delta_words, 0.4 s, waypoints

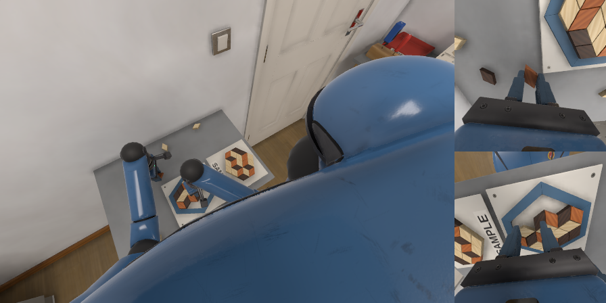R -110 743 202, 0 100 0, -85 0 -53, 40. L -313 747 268, 0 100 0, 24 0 -97, 26. Base. Camera 809, 0 89 46, 100 0 0

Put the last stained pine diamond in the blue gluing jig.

R right 61 away 40 tipaway 0 L right 77 near 25 cw 25 close 3 B500500500
